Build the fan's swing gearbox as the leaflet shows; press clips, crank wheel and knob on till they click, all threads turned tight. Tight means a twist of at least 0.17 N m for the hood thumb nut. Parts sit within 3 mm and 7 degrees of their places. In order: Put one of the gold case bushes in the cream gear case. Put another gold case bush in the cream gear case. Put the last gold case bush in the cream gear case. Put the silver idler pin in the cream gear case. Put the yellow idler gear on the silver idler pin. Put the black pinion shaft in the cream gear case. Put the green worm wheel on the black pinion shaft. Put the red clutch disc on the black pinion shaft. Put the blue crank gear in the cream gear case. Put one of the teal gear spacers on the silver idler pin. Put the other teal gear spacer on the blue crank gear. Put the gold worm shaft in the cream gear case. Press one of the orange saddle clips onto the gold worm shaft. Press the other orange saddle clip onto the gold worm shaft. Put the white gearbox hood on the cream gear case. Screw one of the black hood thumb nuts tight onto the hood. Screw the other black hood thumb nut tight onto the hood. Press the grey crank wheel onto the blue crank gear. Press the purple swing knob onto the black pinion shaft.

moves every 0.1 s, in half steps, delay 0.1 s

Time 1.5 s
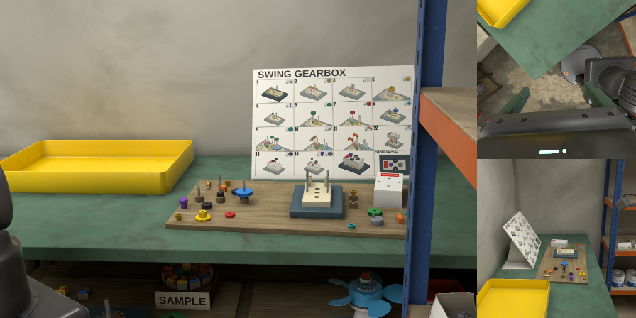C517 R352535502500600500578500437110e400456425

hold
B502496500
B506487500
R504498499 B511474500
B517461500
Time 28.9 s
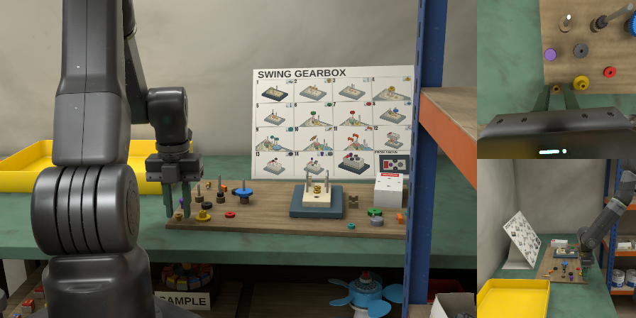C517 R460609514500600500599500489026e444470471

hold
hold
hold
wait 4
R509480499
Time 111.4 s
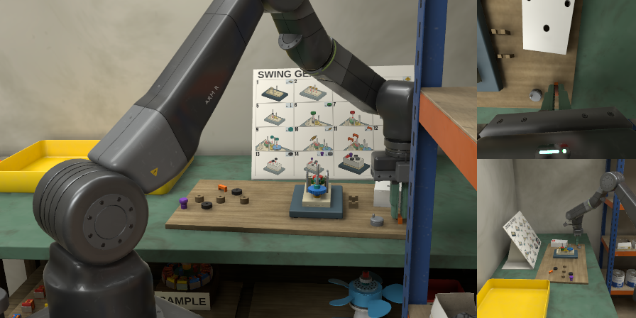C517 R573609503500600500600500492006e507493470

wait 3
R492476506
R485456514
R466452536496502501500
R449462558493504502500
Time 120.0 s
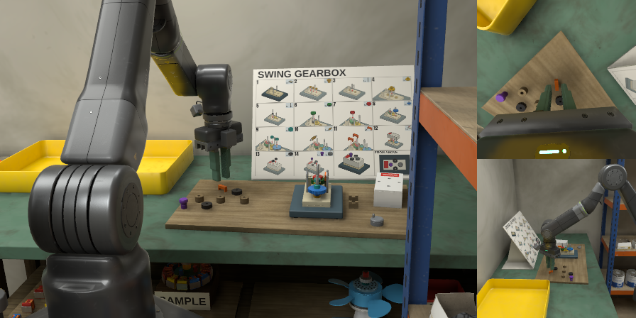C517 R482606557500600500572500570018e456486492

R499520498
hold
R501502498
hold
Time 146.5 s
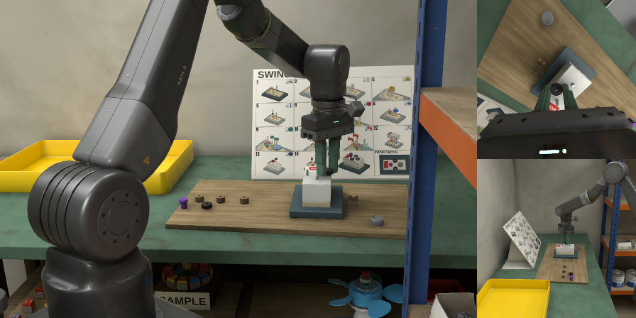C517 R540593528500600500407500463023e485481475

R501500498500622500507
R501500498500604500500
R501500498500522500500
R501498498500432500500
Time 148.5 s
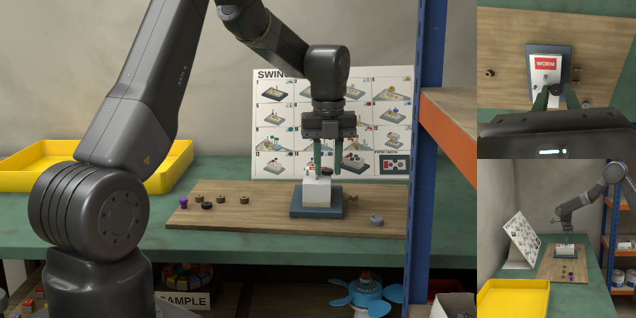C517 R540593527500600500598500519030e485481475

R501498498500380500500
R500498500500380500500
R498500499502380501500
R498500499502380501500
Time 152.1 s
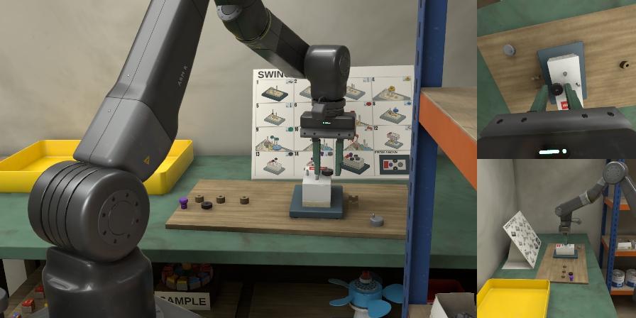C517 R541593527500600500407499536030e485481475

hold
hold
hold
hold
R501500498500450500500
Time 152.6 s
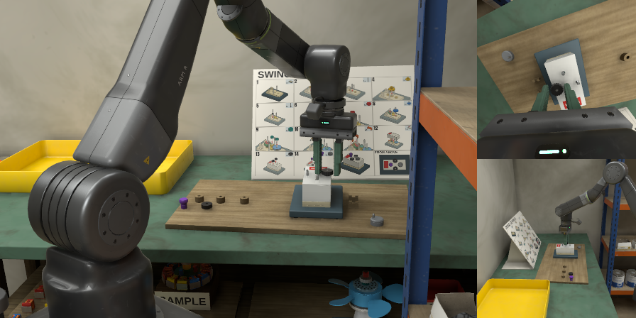C517 R540593527500600500408500538030e485481475

R501500498500400500500
R498498499500380500500
R498498499502380501500
R499498498502380501500
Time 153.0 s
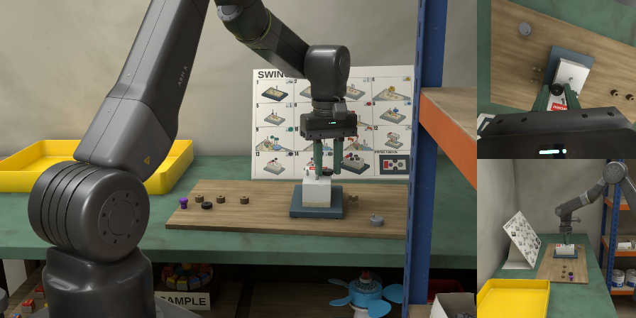C517 R540593528500600500409500459030e485482475

R501498498500380500500
R498498499501380498500
R498500499500380500500
R499498498500378500500
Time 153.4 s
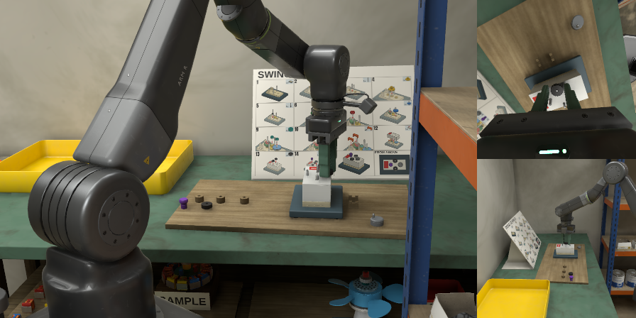C517 R540593527500600500474500403030e485481475

R501498498500378500500
R499498498500380500500
R499500498500380500500
R498500499500380500500
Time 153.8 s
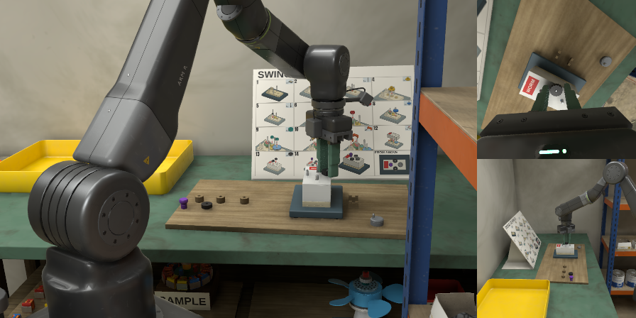C517 R540593527500600500560500420030e485481475

R498498499500380500500
R499498498500380500500
R499498498500380500500
R501498498500380500500
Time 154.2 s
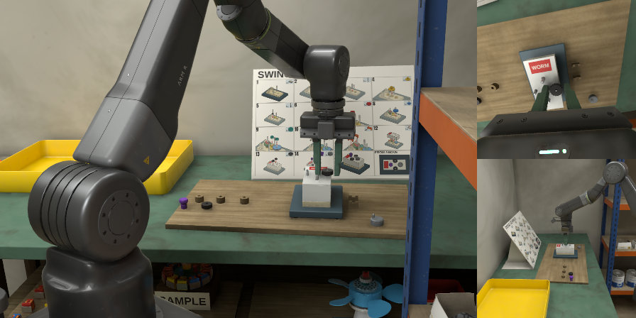C517 R540593527500600500600500496030e485481475

R500498500500378500500
R498498499500378500500
R498498499500380500500
R499498498500380500500
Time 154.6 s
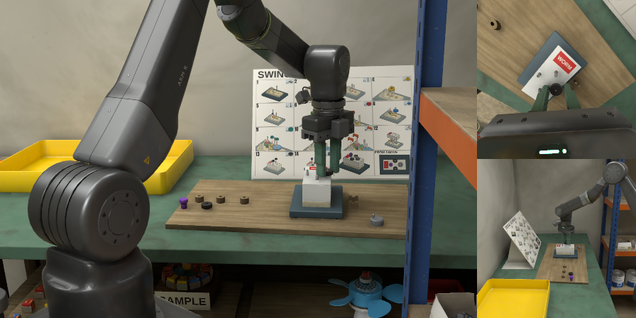C517 R540593528500600500565500576030e485482475

R499500498500380500500
R499500498502380501500
R501498498502380501487
R501498498500380500500
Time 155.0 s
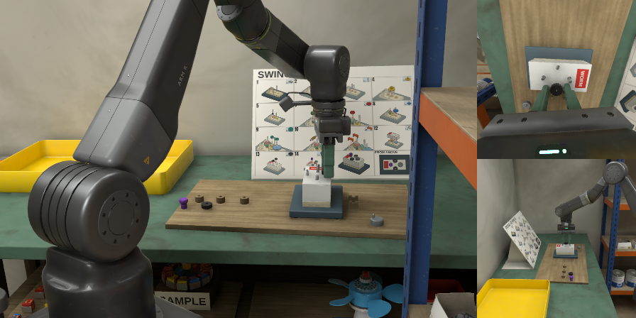C517 R541593527500600500481500598030e485482475

R498498499500396500500
R498498499500478500500
R499498498500568500500
R499498498500612500500
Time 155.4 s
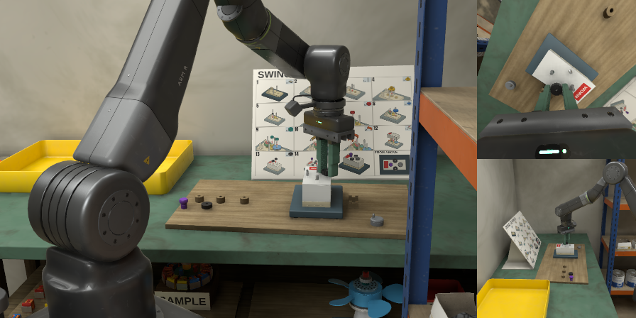C517 R540593528500600500463500593022e485482475

R499498498500620500493
R499498498500620500504
R499498498500622500500
R498498499500622500500
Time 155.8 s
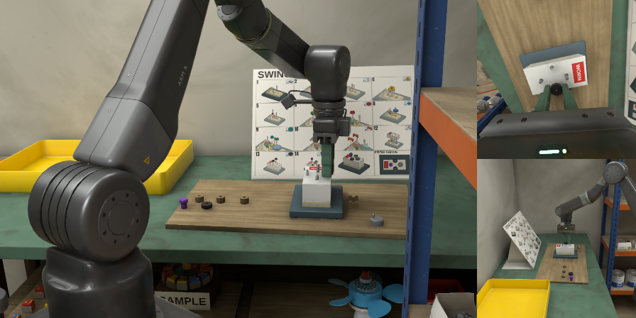C517 R540593527500600500550500587022e485481475

R500498500500620500500
R500498500500620500500
R500498500500620500500
R500498500500620500500
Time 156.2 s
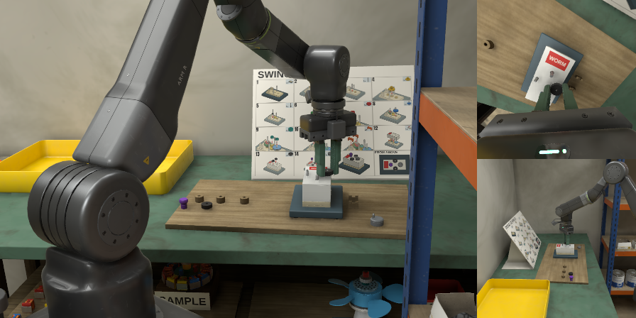C517 R540593527500600500599500515022e485481475

R500498500500620500500
R500498500500622500500
R500498500500622500500
R502498501500620500500
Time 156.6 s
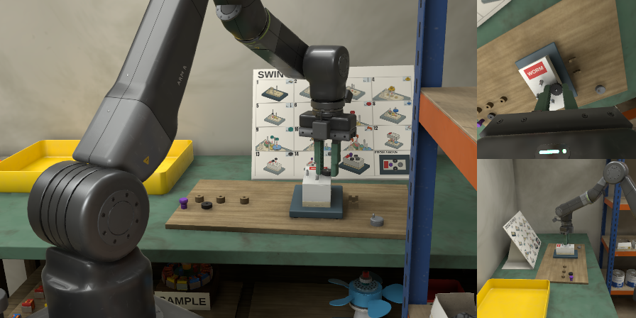C517 R540593527500600500573500432022e485481475

R502498501500620500500
R502498499500620500500
R502498499500620500500
R502498499500620500500
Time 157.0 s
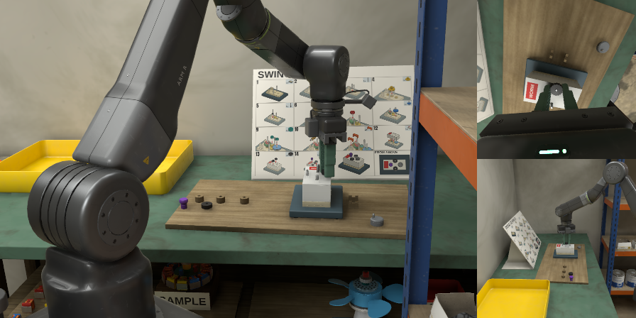C517 R540593527499600500493500400022e485482475

R502498499500622500500
R502498499500622500500
R502498499498620499500
R501498496498620499500
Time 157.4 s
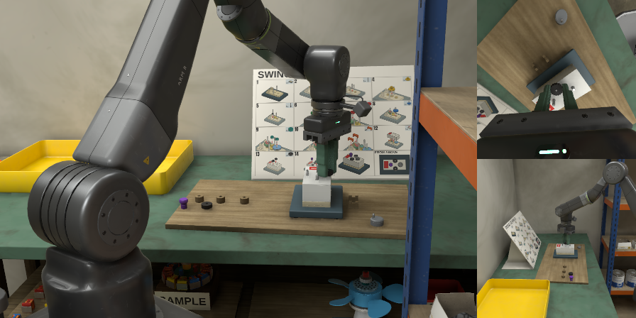C517 R540593528499600500418500443022e485482475

R501498496500620500510
R501498496500620500507
R501498496498604499500
R501498496498522499500
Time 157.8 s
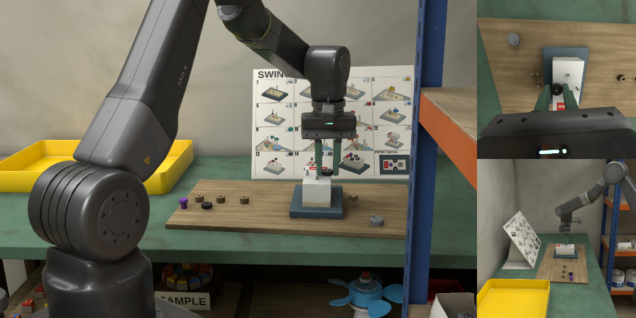C517 R540593527499600500403499524029e485482475

R498500499501432498500
R498500499501388498500
R499498498500380500500
R501498498500380500500
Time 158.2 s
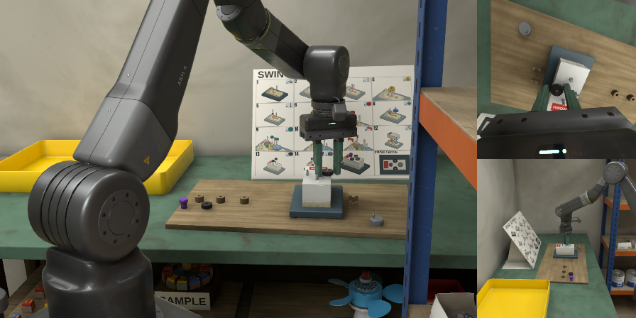C517 R540593527500600500409500459029e485481475

R500498500500380500500
R498498499500380500500
R499498498500378500500
R499498498500378500500
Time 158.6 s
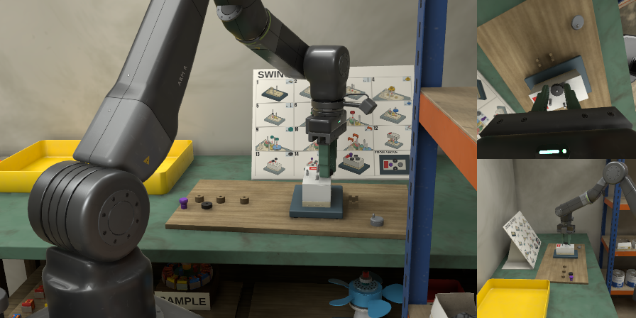C517 R540593527500600500475500403029e485481475

R499498498500380500500
R498500499500380500500
R498500499500380500500
R500498500500380500500
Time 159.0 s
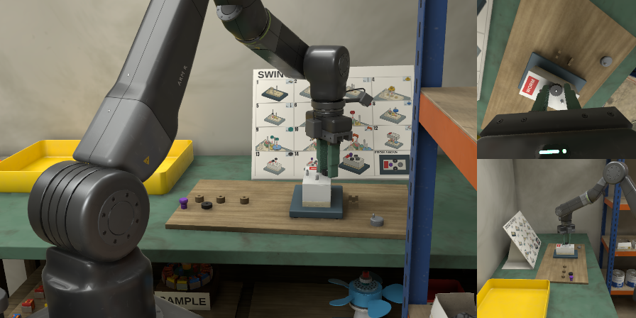C517 R540593527500600500560500420029e485482475

R501498498500380500500
R499498498500380500500
R499498498500380500500
R499498498500380500500
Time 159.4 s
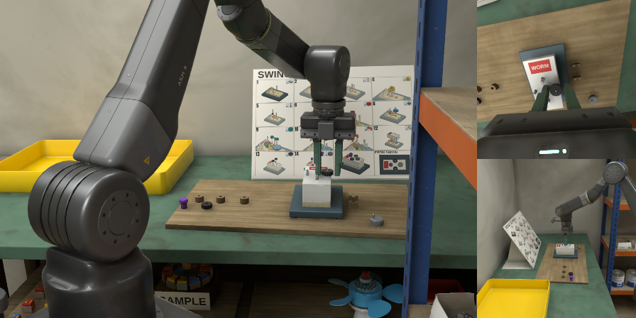C517 R540593527500600500600500496029e485482475

R499500498500378500500
R498500499500378500500
R498498499500380500500
R498498499500380500500
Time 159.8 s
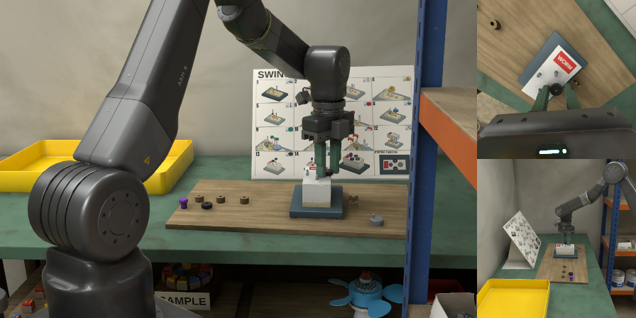C517 R540593527500600500565501576029e485482475

R501498498502380501500
R501498498502380501500
R499498498501380498487
R498498499501380498500
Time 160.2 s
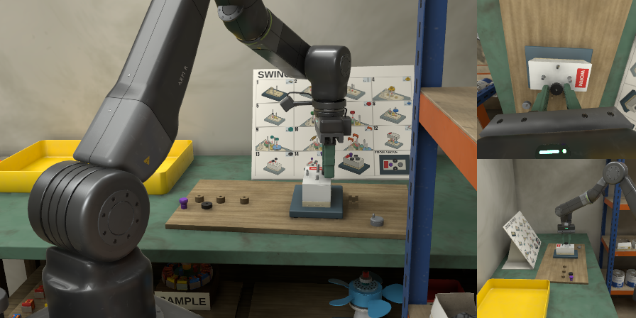C517 R541593527500600500481500598029e485482475

R498498499500388500500
R501500498500428500500
hold
R499500498500496500500
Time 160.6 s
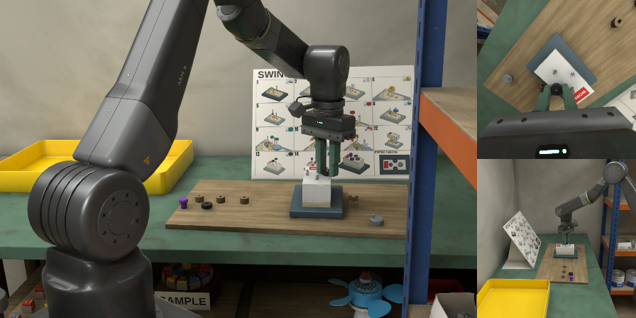C517 R540593528500600500433500574022e485482475

R499500498500500500493
R499500498500500500504
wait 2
R499500498500550500500
R499500498500600500500
R499500498500620500500
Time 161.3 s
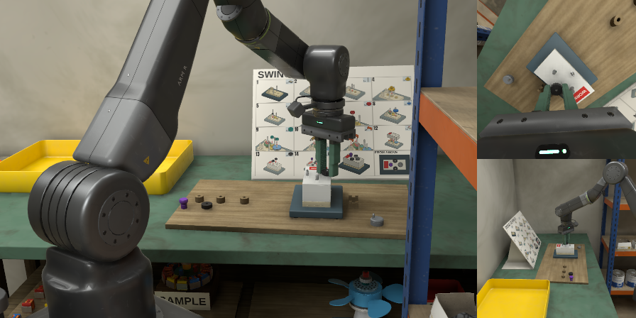C517 R540593528500600500453500589022e485482475

R499500498500620500500
R499500498500620500500
R499500498500620500500
R501500498500622500500
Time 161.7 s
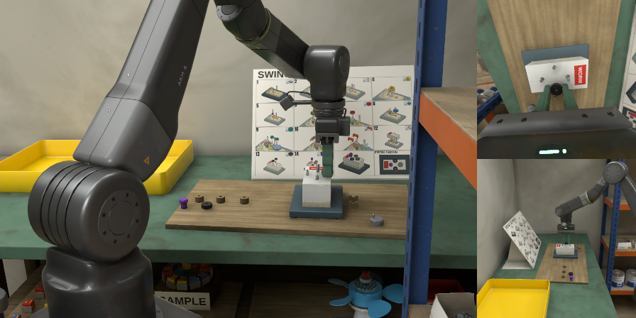C517 R540593527500600500540500592022e485482475

R500500500500622500500
R500500500500620500500
R500500500500620500500
R500500500500620500500
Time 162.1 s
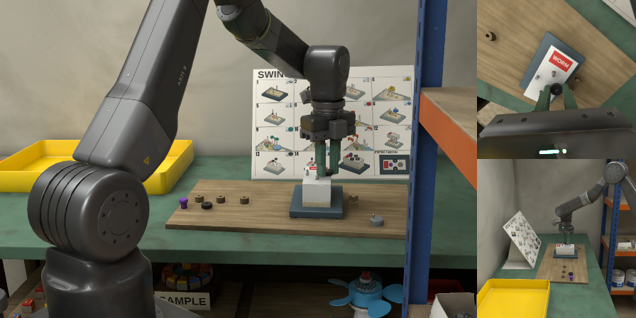C517 R540593527500600500597500526022e485482475

R500500500500620500500
R500500500500620500500
R500500500500622500500
R500500500500622500500
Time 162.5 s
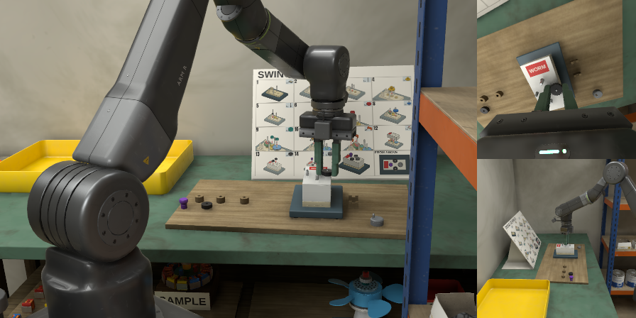C517 R540593527500600500581500441022e485482475

R502500499500620500500
R502500499500620500500
R502500499501620498500
R502500499501620498500
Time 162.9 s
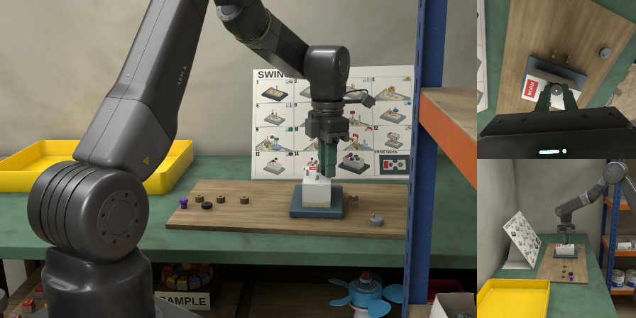C517 R540593527499600500504500400022e485482475

R502500499500620500500
R502500499500622500500
R501500498498622499500
R501500498498620499500
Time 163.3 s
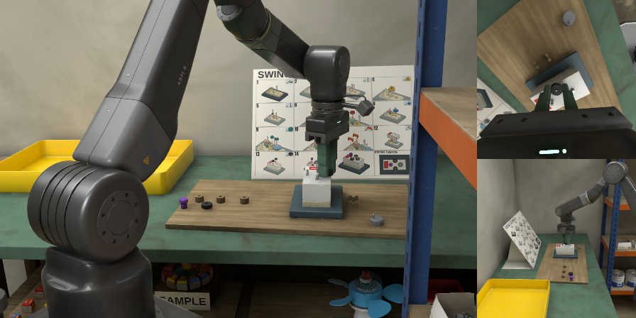C517 R540593528499600500424500435022e485482475

R501500496498620499510
R501500496500620500507
R501500496500604500500
R501498498500524500500
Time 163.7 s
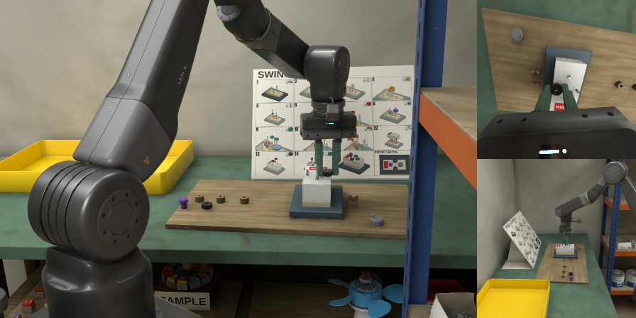C517 R540593527499600500401499517032e485482475

R498498499500438500500
R498498499501398498500
R499498498501390498500
R499498498500388500500
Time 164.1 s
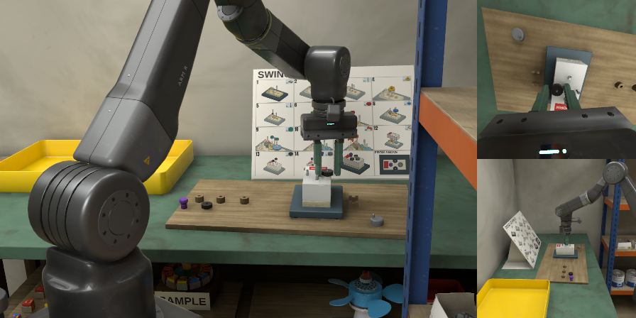C517 R540593527500600500403500475029e485481475

R500498500500388500500
R500498500500388500500
R499498498500388500500
R499500498500388500500
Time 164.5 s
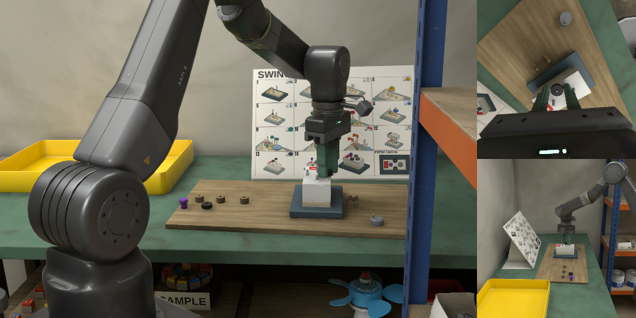C517 R541593527500600500454500411029e485482475

R498500499500388500500
R498498499500388500500
R499498498500388500500
R501498498500388500500
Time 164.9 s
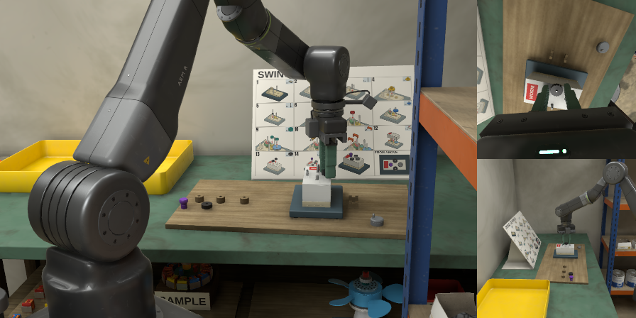C517 R540593527500600500534500406029e485482475

R501498498500388500500
R498498499500388500500
R498500499500388500500
R499500498500388500500
